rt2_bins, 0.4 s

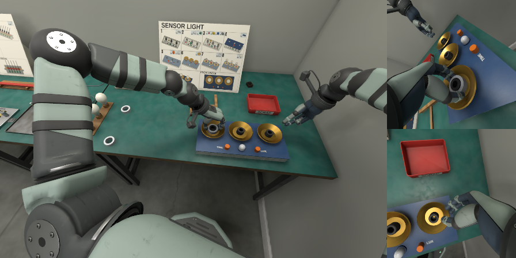R 579 -160 102, -42 55 -72, 58 -45 -68, 15, tips 12 25 104, 20 53 105, 5 53 105, -8 34 56. L 490 92 50, 0 0 -100, -48 87 0, 34, tips 13 -15 105, 20 -62 105, 5 -61 105, -8 -34 53. Base. Head 22 54. Camera 123 28 546, 54 22 -81, 37 -93 0

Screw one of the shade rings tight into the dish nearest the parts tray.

0 128 128 128 128 128 128 206 128 128 128 128 128 128 128 128 128 128 128 128 128 128 128 128 127 65 195 128 123 126 128 131 127 128 130 127 128 128 126 128 128 128 128 128
